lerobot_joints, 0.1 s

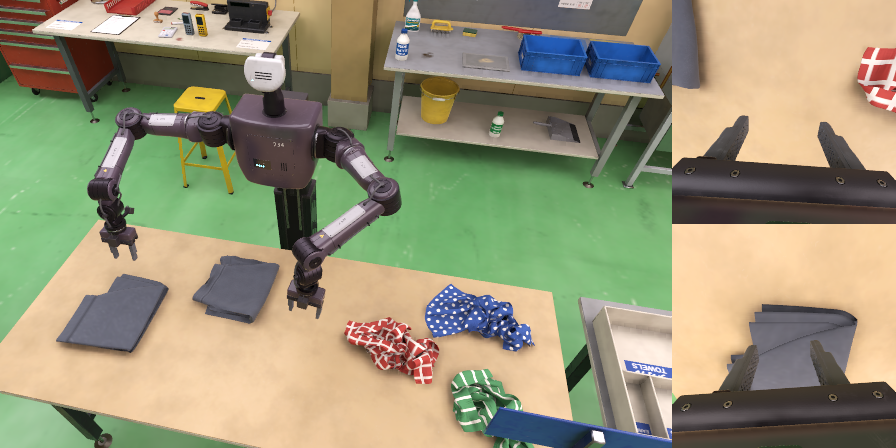R joints 78 90 -92 98 -66 -3 94, 417 -499 940, 16 1 -99, -7 100 -1, 59. L joints 94 41 -106 88 -72 7 133, 527 201 961, 0 -9 -100, 8 99 -9, 80. Torso joints 798. Base. Camera 1318 448 2217, -68 -13 -72, -19 98 1
{"right_j1.pos": 77.8, "right_j2.pos": 89.7, "right_j3.pos": -92.3, "right_j4.pos": 98.2, "right_j5.pos": -66.1, "right_j6.pos": -3.2, "right_j7.pos": 93.6, "right_grip.pos": 54, "left_j1.pos": 94.1, "left_j2.pos": 41.3, "left_j3.pos": -106.3, "left_j4.pos": 88.1, "left_j5.pos": -72.4, "left_j6.pos": 7.0, "left_j7.pos": 132.7, "left_grip.pos": 73, "t1.pos": 798.2, "forward.pos": 0.0, "left.pos": 0.0, "turn_left.pos": 0.0}

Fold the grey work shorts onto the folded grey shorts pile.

{"right_j1.pos": 77.3, "right_j2.pos": 89.6, "right_j3.pos": -91.7, "right_j4.pos": 103.4, "right_j5.pos": -67.5, "right_j6.pos": -4.9, "right_j7.pos": 90.0, "right_grip.pos": 57, "left_j1.pos": 94.4, "left_j2.pos": 40.4, "left_j3.pos": -106.9, "left_j4.pos": 88.6, "left_j5.pos": -72.0, "left_j6.pos": 7.0, "left_j7.pos": 125.8, "left_grip.pos": 73, "t1.pos": 798.2, "forward.pos": 0.0, "left.pos": -0.2, "turn_left.pos": 0.0}
